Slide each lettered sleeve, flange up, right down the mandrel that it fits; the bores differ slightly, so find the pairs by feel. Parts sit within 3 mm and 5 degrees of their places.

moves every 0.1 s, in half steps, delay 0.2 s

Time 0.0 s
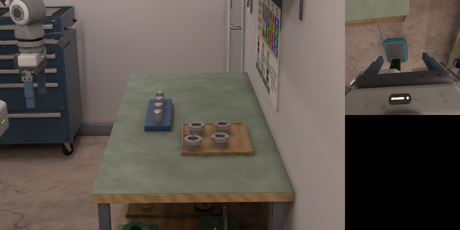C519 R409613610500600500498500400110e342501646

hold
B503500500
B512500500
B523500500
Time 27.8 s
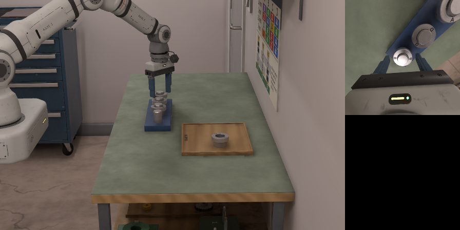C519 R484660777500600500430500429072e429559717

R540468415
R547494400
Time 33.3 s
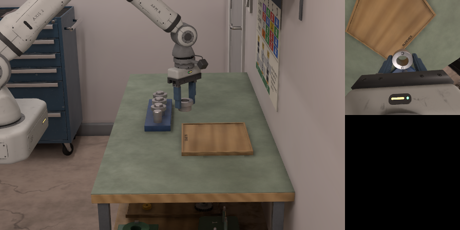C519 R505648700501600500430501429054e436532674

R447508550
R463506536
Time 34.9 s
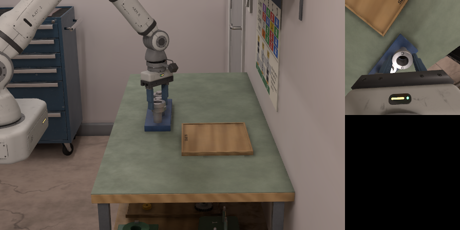C519 R484657721500600500430500429054e428531687

R502530501
R500528500
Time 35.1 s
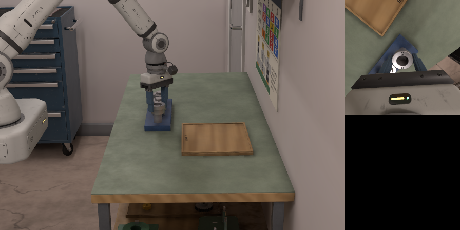C519 R483659721500600500430500429054e429532687

R500526500
R500522500
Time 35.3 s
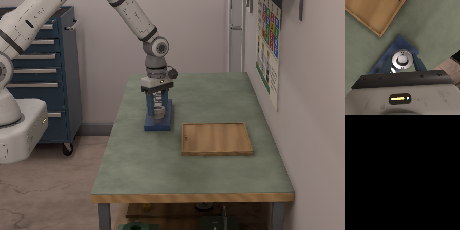C519 R483663721500600500430500429054e431535689

R500514500
R500506500
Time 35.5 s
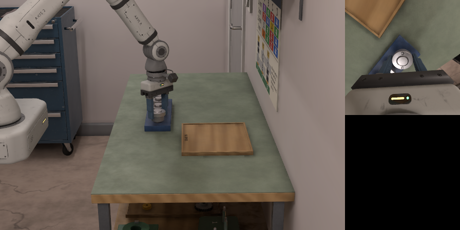C519 R483665721500600500430500429054e432535689

hold
hold
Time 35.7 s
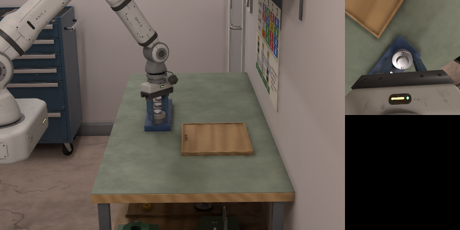C519 R483666721500600500430500429054e433536689

R500504500500500500510
hold
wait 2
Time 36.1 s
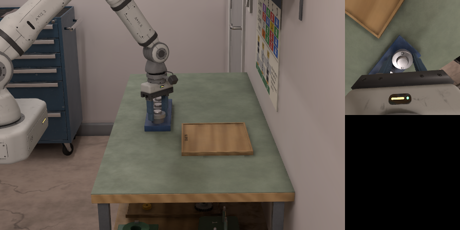C519 R483666721500600500430500429054e433536689

R500500500
hold
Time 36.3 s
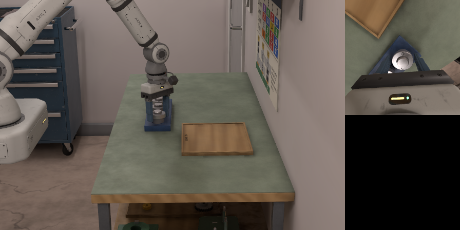C519 R484667721500600500430500429064e433537690

R500490500500500500508
R500472500
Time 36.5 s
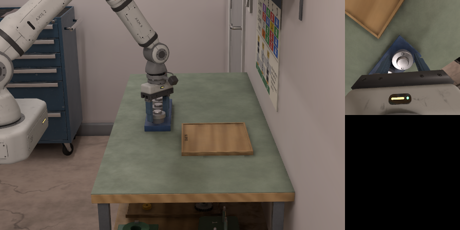C519 R483667721500600500430500429064e433537690

R498446499
R497424498
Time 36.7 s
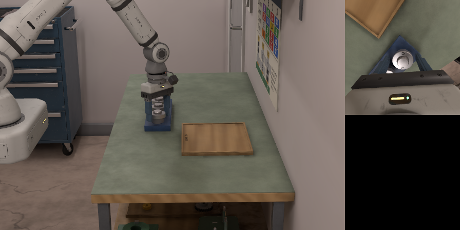C519 R484666721500600500430500429072e433536689

R488410493500500500538
R473408487
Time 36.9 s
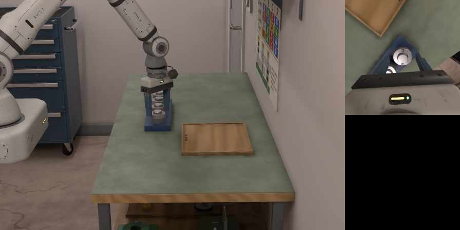C519 R483657721500600500430500429072e428531687

R456418477
R439434466
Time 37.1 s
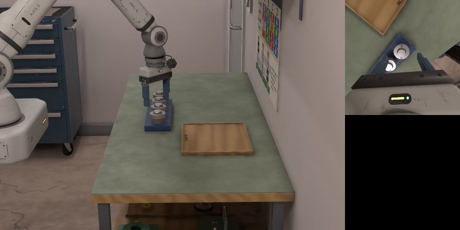C519 R482650720500600501430501429086e426528685

R433452463
R439466469
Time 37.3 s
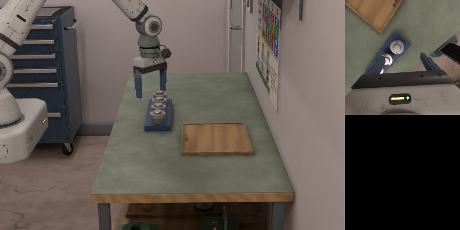C519 R477642717500600501430501429104e420522682

R453476477
R466484483
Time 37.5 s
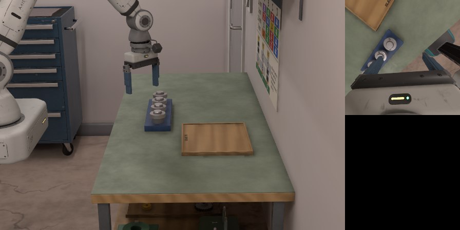C519 R468637713501600501430501429110e410515677

R479490488
hold
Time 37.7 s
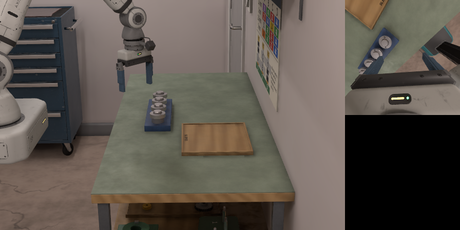C519 R465635711500600501430501429110e408513676

hold
hold
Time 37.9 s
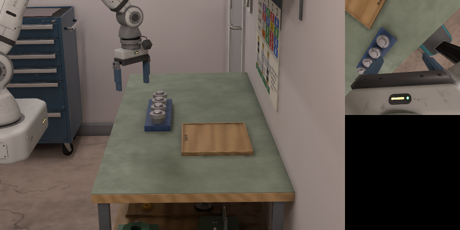C519 R463634710500600501430501429110e406512674

hold
hold
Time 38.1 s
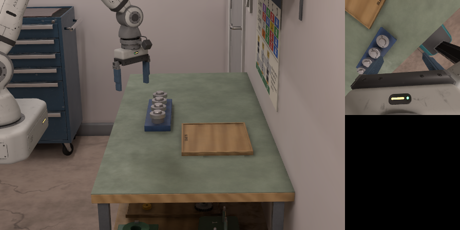C519 R464634710500600501430500429110e406512674

hold
hold
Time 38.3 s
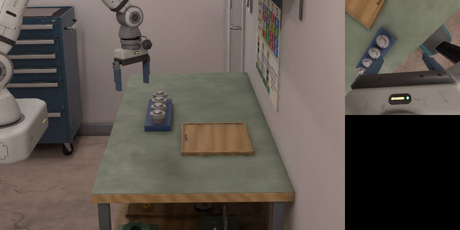C519 R464634710500600501430500429110e406512674

hold
hold
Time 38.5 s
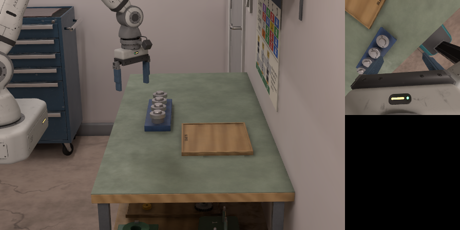C519 R464634710500600500430500429110e406512674

hold
hold
